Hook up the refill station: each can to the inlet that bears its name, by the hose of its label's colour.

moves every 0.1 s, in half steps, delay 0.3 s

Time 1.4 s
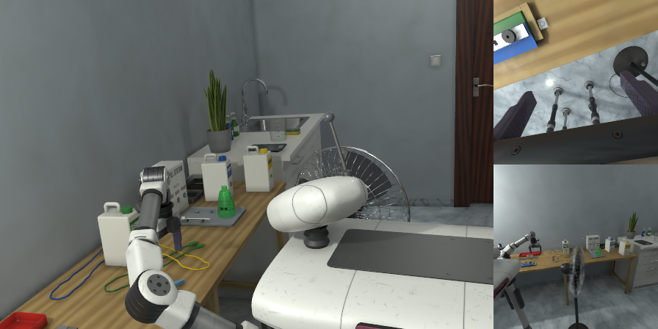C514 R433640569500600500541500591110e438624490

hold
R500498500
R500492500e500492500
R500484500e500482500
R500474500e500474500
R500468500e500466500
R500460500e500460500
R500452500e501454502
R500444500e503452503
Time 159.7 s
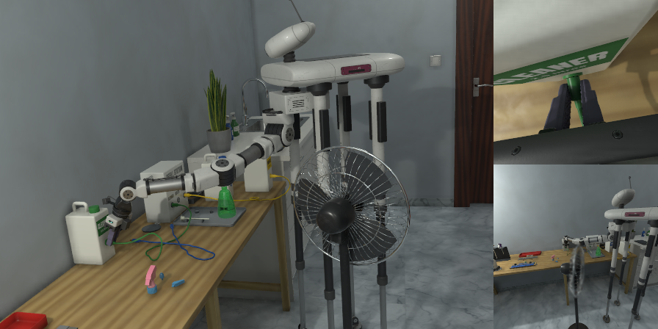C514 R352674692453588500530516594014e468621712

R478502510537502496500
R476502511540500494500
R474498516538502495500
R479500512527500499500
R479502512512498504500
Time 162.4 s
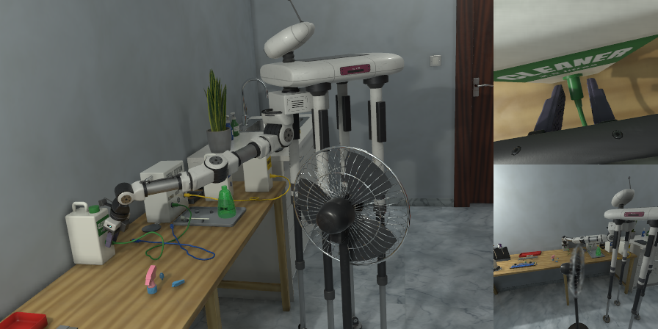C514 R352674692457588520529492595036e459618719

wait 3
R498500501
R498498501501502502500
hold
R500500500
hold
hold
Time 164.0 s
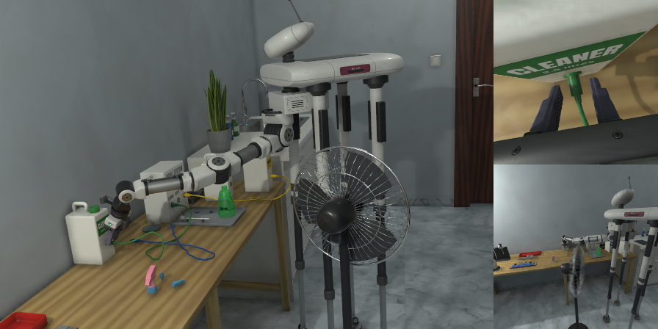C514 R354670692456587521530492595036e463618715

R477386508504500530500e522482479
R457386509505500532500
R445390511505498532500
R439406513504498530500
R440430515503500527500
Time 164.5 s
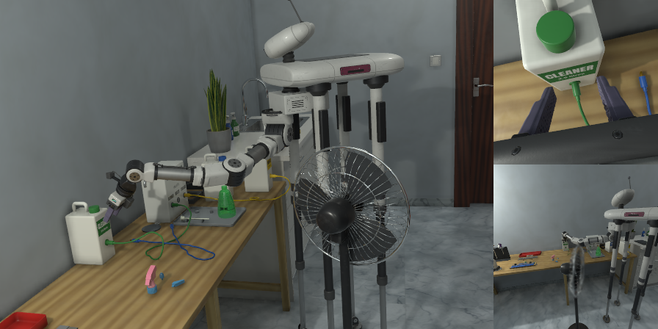C514 R354642693437574523530496595054e476616704

R450456514502500518500
R464478511
R479494505
R491500503501500502500
R499502498
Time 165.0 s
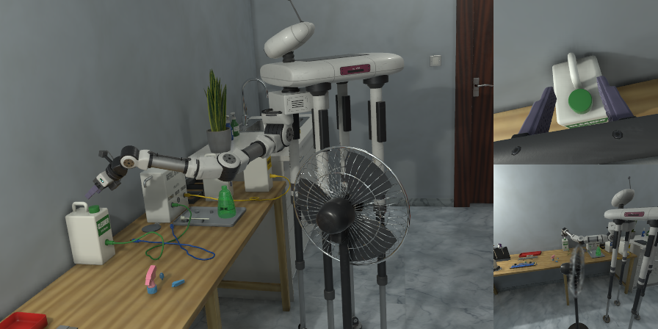C514 R340623696423558525530500595054e468612709

hold
hold
R492506503
R482512504
R467524509
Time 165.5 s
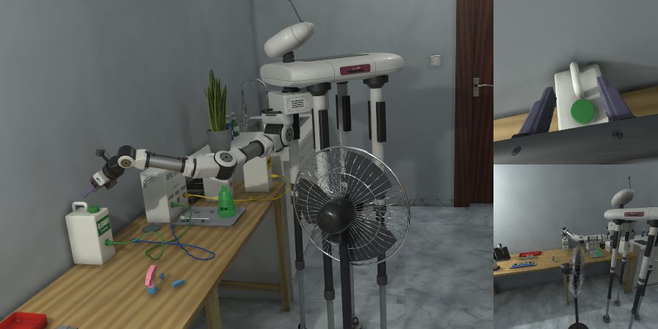C514 R338622697422557525530500595054e467612710

R455536512498500501500
R456546513
R465546510
R477538506
R484526503
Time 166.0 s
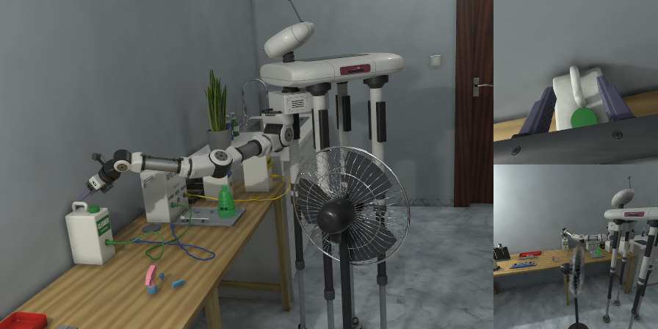C514 R331628699422557525530500595054e459610717

R492516503
hold
hold
R499498498500500500460
R500500500500500500460
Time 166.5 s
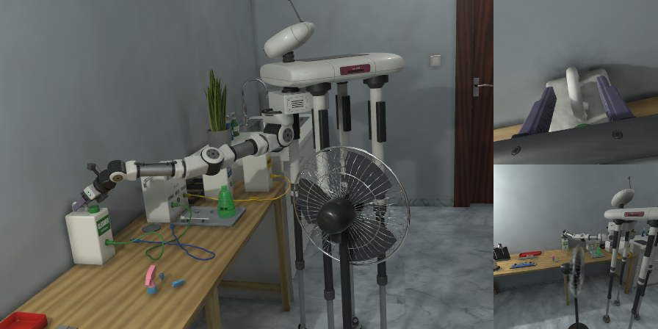C514 R326636700422557524530500595054e455610722

R500500500500500500460
hold
R500498500500500500460
hold
hold
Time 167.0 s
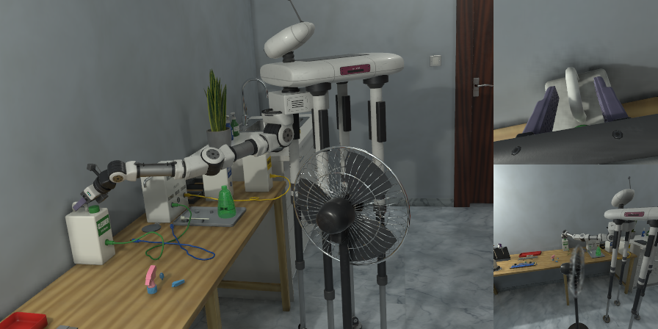C514 R326636700422557524530500595033e455610723

hold
hold
hold
hold
hold
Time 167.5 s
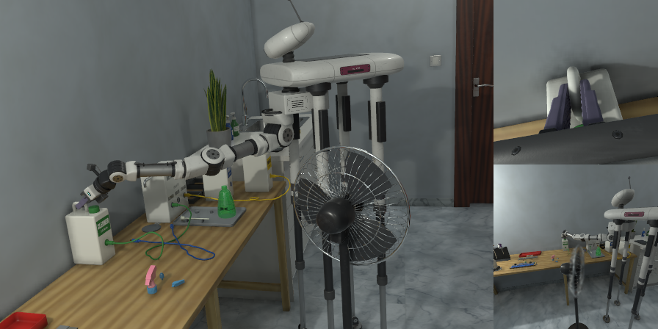C514 R326636700422558524529500596014e455610722

hold
R499498503
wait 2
R501492502
R504486501
R518478498
R537472491e544514450
R561470481500500500500
R580470474500498500500
R590472472
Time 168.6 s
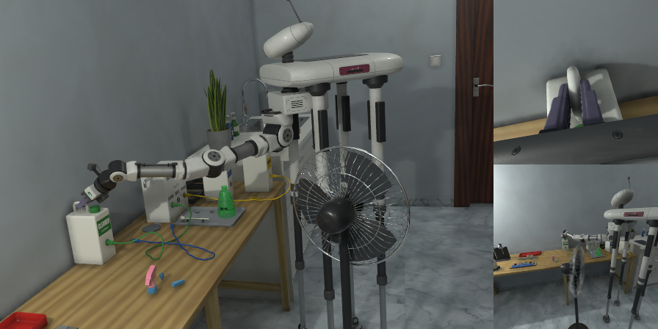C514 R329636700422558524530500595014e459613718

R596462470
R593460474499498504500
R588462473e582528461
R576476480e568526472
R559484481e555520481
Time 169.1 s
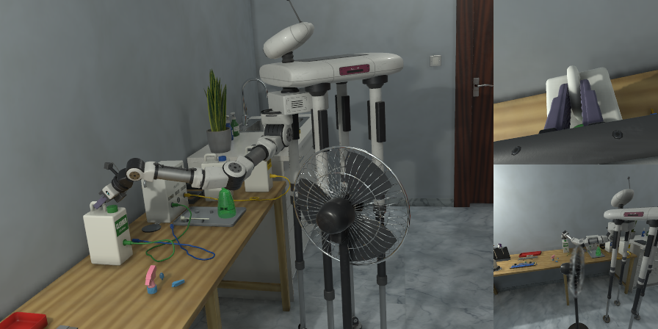C514 R350634693423559523528499596014e480623703

R536490489e535516490
R519492493e520510495
R509494497e512506498
R508498497e506504498
Re504506501
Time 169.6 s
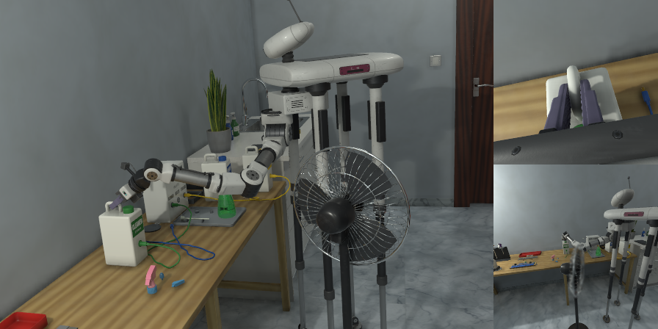C514 R362636690422558523528500596014e491629699

hold
R504500499
hold
R506488498500500500500
hold
hold
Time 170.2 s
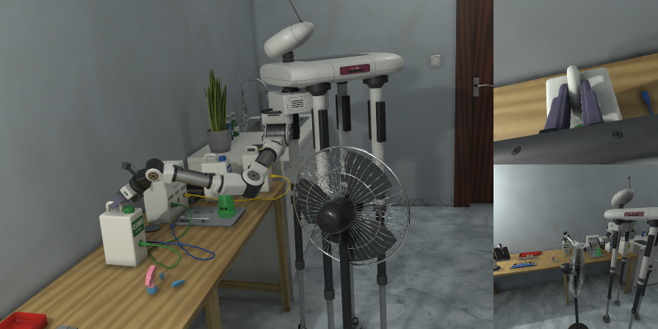C514 R362636689422558523528500596014e492629699

hold
R506486500500500500500
hold
hold
hold
R506486500
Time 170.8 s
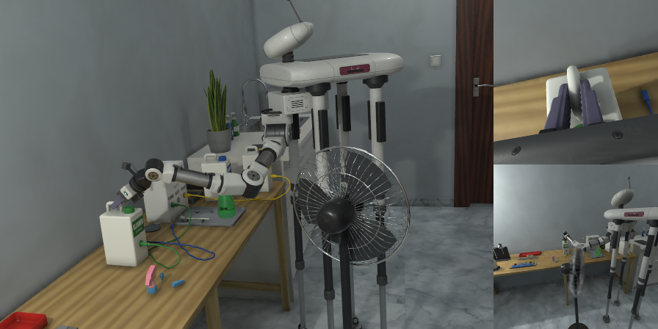C514 R363636689422559523528500596014e492629699

hold
hold
R506486500500500500500
hold
R503496501500500500536
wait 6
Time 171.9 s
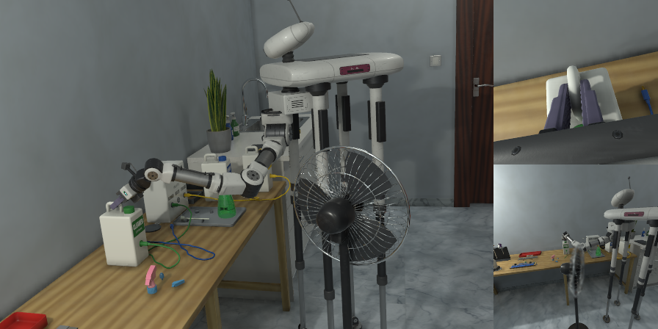C514 R362634689422558523528500596025e491628699

hold
hold
hold
hold
hold
hold
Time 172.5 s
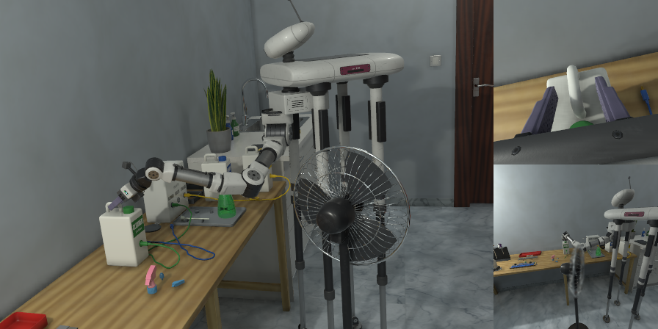C514 R363635690422559523528500596050e492629699

R501500497501500502500
hold
hold
R500500500
hold
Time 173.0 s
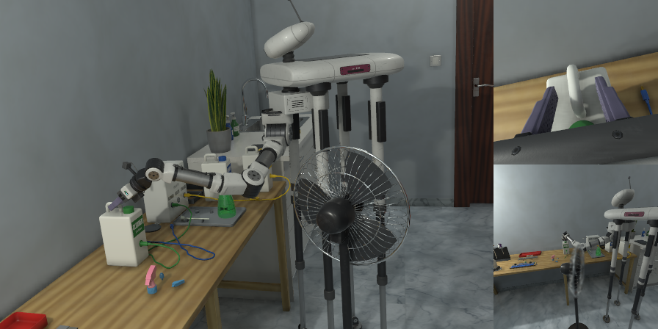C514 R363635689422558523528500596050e492629699

hold
R497496499
R497490499
R499474504498502501500
R504462511497504499495
R511462524499512496500
R519476536498520494489
R526496550497528491500
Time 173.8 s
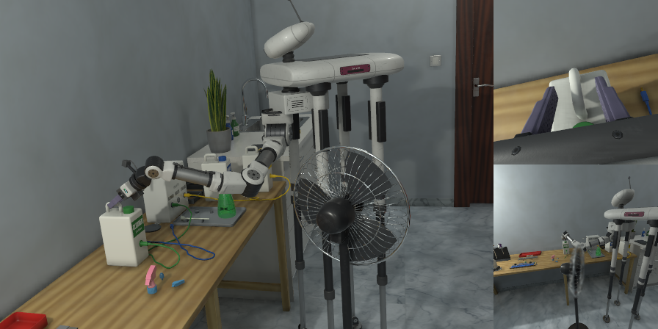C514 R363631690422558524529500596050e491627699

R531514559494532489491
R535528568494534489500e504502499
R539542573494536489500
R543552578493536487500
R546560581492536488500
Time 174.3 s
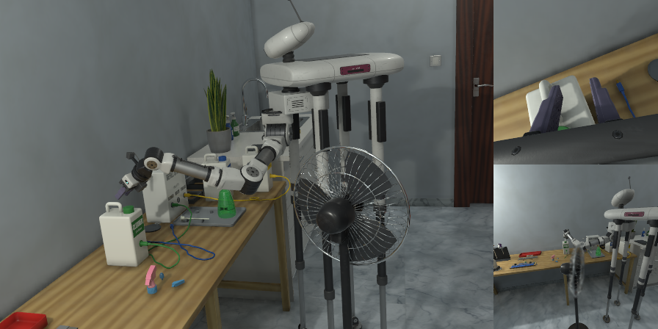C514 R370631703434565538551501586037e491626698

R546566581492536490500
R546566581492536490500
R546568581490536491500e507526508
R546566581488536491500e506520506
R544566578489536493500
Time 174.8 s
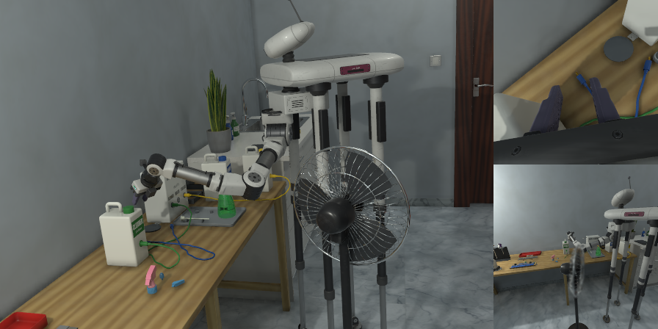C514 R381646724455573551576501566037e493633700

R544564576489536493500
R542560572489534493500
R539556567489534493500
R534554560490534495500e487508511
R528552554489532498500
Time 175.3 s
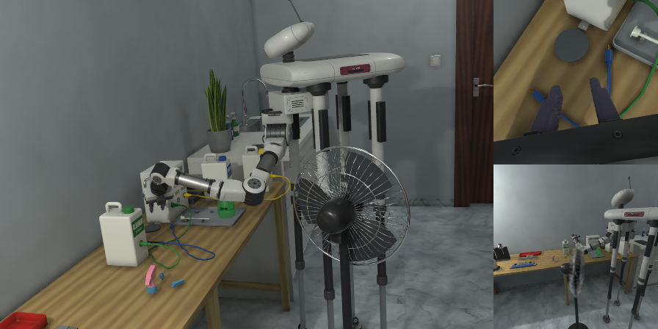C514 R392662742475580554591501541037e494638702

R522550545490526497500
R515546537493520498500
R509534525
R503524514498504501500
R500512506
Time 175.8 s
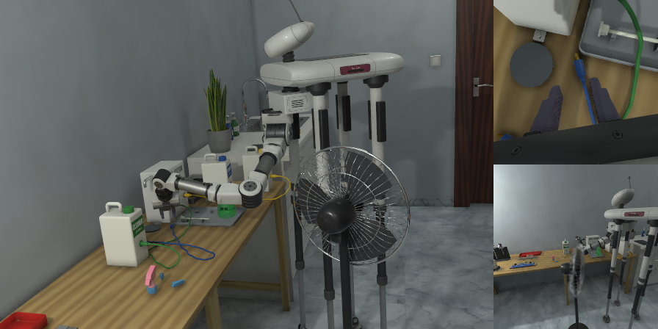C514 R399677757492586550599500514037e490642706

hold
R500500500
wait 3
R499506504500496500500
R500514511499494498500
R498524518501492497500
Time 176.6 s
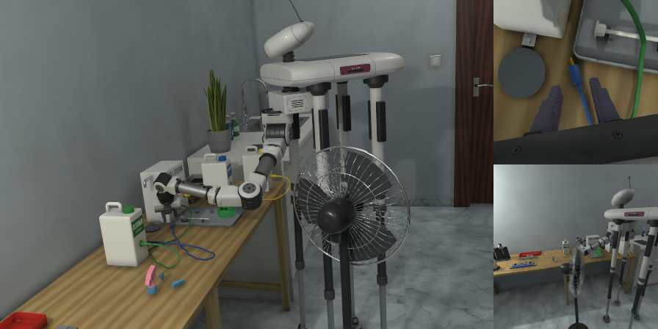C514 R400680759493586550599501513037e490644707

R497532522501490497500
R498536518500490500500e506516506
R500532511
R499524504
R499516503
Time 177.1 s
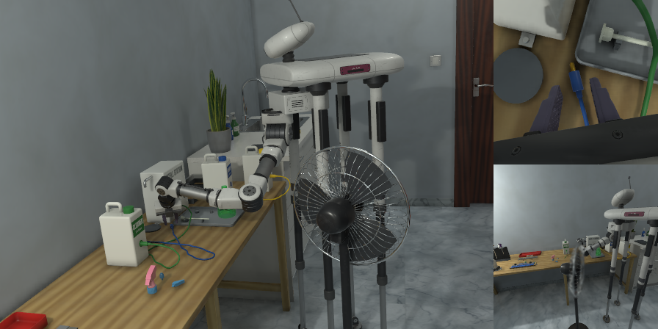C514 R399685763491586549598499519037e491647709

R500508500
hold
R500500500
R500500500500500500463
hold
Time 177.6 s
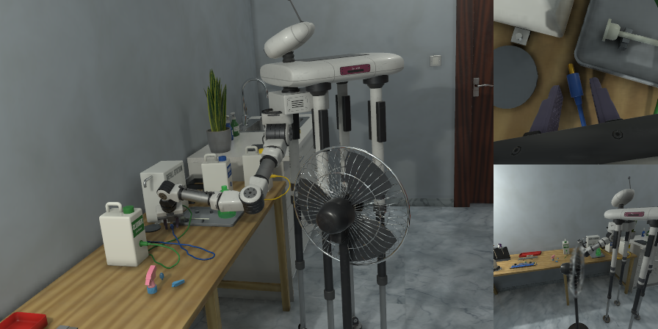C514 R399690764490586549598500520037e492649710

R500500500
hold
hold
hold
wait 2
R500490500
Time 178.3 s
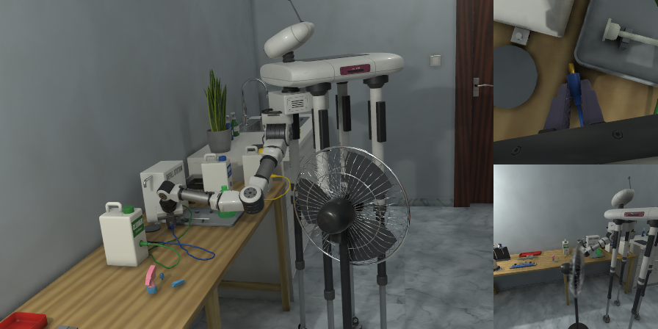C514 R399690764490586549598500520014e492649710

R500476500
R501460504500496500500
R505448509500492500500
R510442518500486500500
R515442524500478500500e512488487
R520446533500470500500
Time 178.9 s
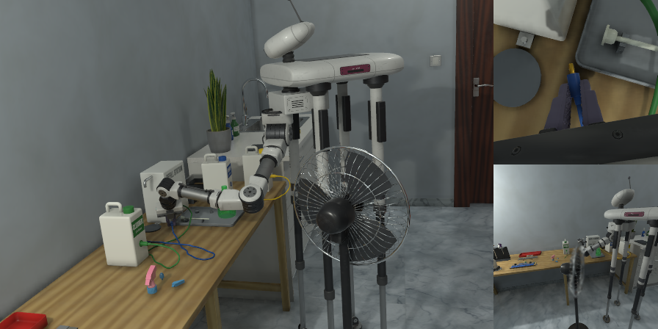C514 R399684764489586549597500522014e491647708

R524450538500464500500
R527454541500462500500
R527456539500462500500
R527460541500462500500
R526466544500462500500
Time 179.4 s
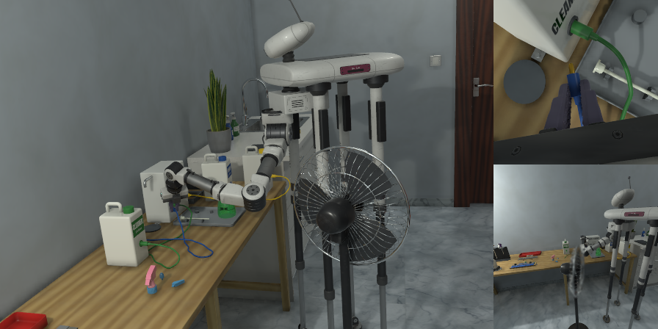C514 R404670772477587545589500545014e495646706

R525482546500462500500e491504505
R523496547500462500500
R517508547500462500500
R513516548502464499500
R508518548500464500500
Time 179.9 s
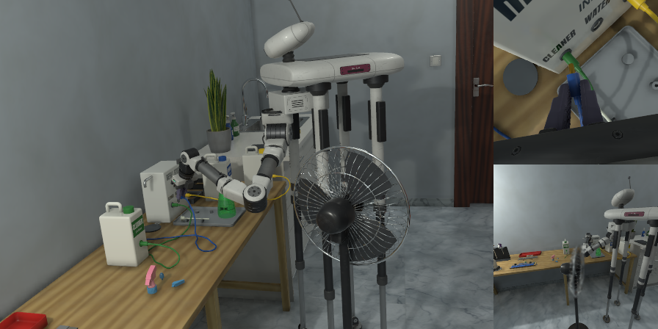C514 R411662783464587534569500572014e494648708

R506516547500462500500
R505518543500464500500
R504524537500470500500
R501528527500480500500
R498532518500488500500
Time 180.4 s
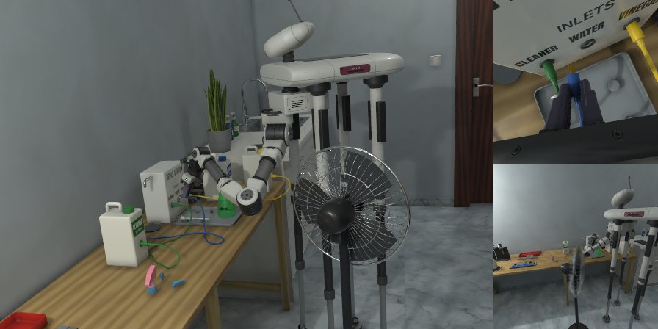C514 R414666795455587521542500591014e486653716

R497528510e502508506
R499522503
hold
R500504500
hold
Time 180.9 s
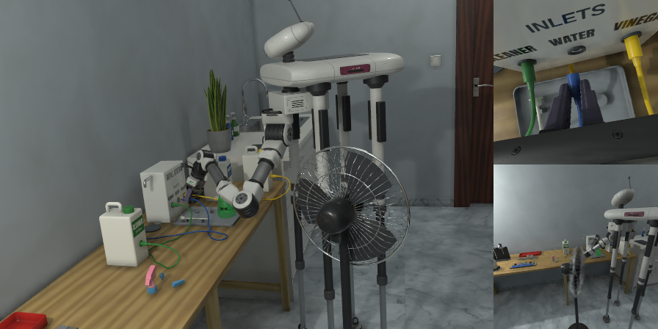C514 R414673801452587515529500596014e485657720

hold
R496498512
R492496524
R486496522
R483498512
R481500507
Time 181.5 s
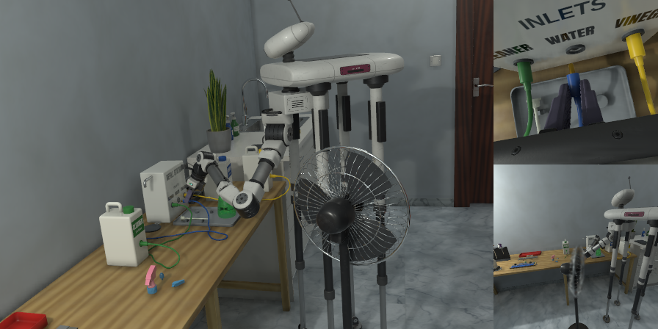C514 R413674802452587515529500596014e483657722

R481500507
R487500505
hold
hold
hold
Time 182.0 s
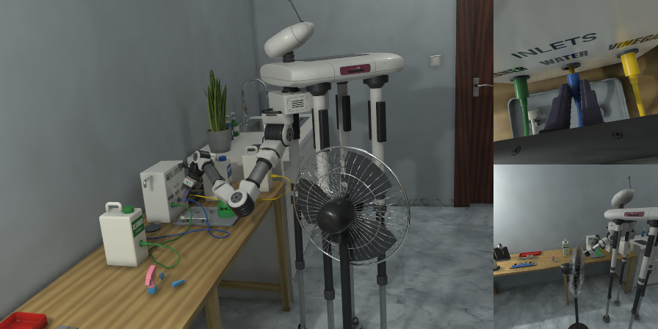C514 R409674805453587514529500596014e479656724

R489500506
R482500509
R475500509
R474500509
hold
R477500508
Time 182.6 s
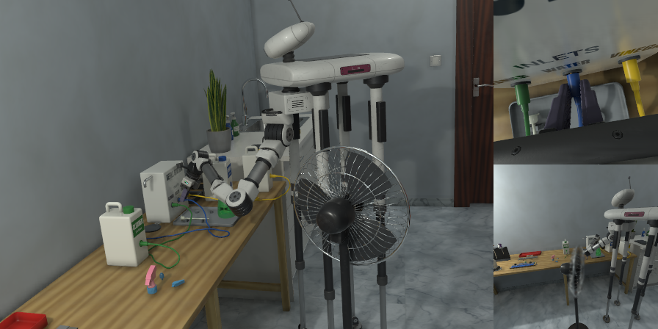C514 R408673805453587514529500596014e478656725

hold
hold
R491500503
R500498500
R502498499
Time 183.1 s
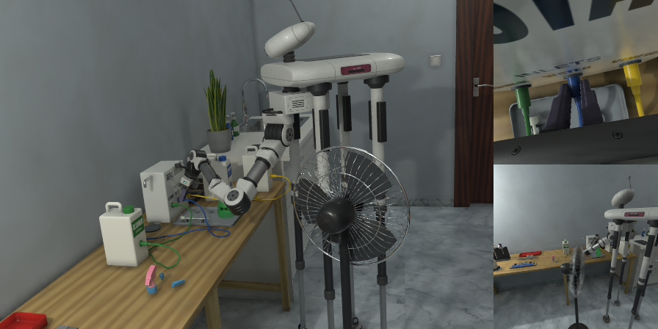C514 R407674806455588513529500596014e476655726

R503498501
hold
R503498501501502502500
hold
R503498501500502500522
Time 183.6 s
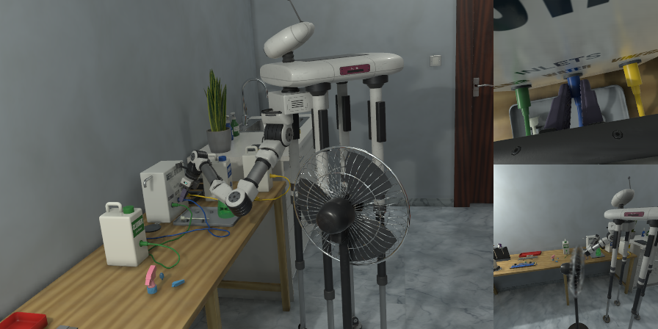C514 R407674806453587514529500596014e478656725

hold
hold
hold
hold
hold
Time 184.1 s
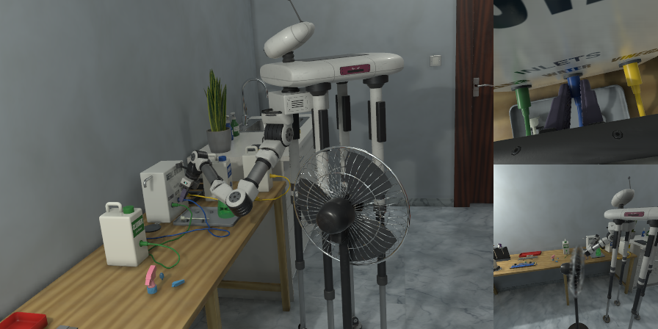C514 R407673806452587515530500595026e478656725

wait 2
R504490499e496492495
R506480494e497488491
R507468478501498502500e501486485
R504462463502496499500
R496466436500494500500
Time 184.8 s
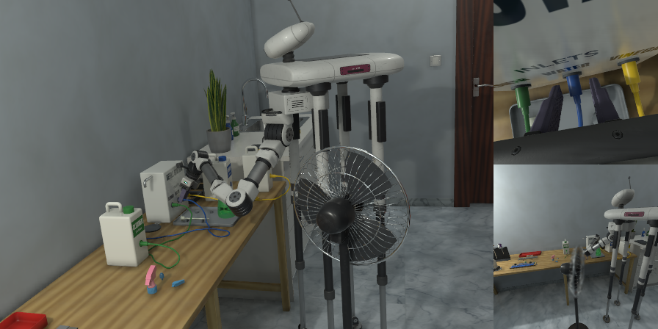C514 R408672805452587515530500595036e478655724

R488476413500492500500
R479488397500488500500
R470496392500484500500e547492464
R463506390500476500500e541492471
R459512389500470500500
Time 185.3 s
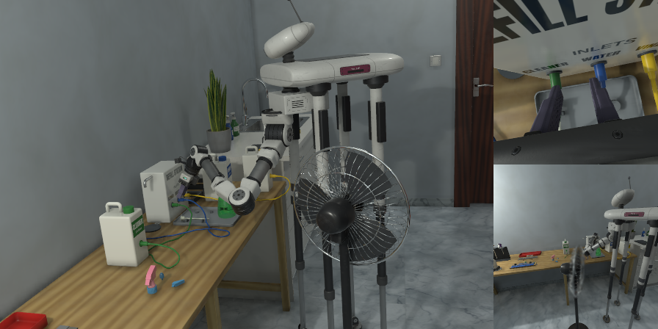C514 R407664790451586513525500597036e485653716

R452516394500468500500
R447518398500470500500
R439520405498476501500
R434522409498480501500e489484493
R430524416500486500500e481480494
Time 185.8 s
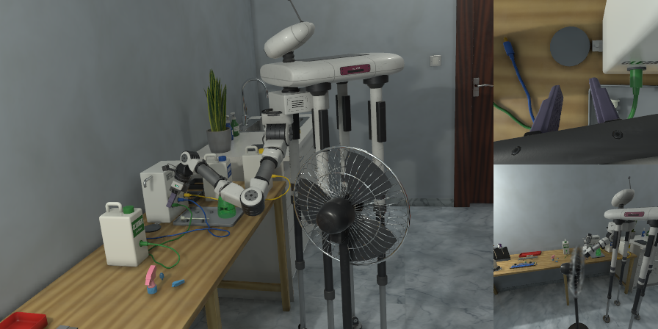C514 R396667762450587502502499600036e492652711

R430526423500490500500e477482500
R440528438500492500500e478488504
R452530455
R469528477498498501500
R482520491
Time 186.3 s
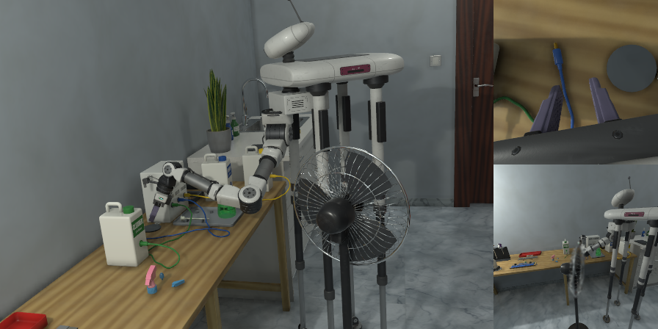C514 R379673740451587494488499599036e488648711

R494510500
hold
R500500500
hold
hold
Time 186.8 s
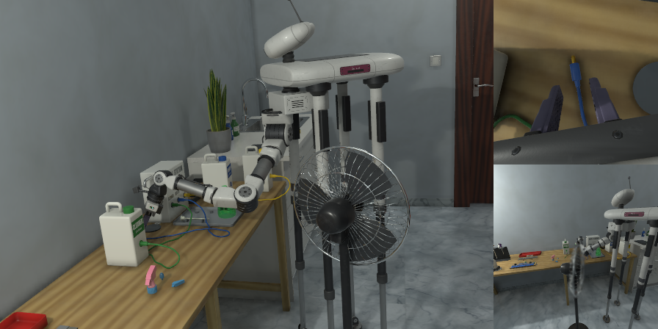C514 R373678736451587493486500599036e486648712

R499500503
R496500506 B499502501
R494500508 B498503501
R493500511 B498505502
R491498516 B498506502
R486500520 B497507503
R485500522500502500500 B496508503
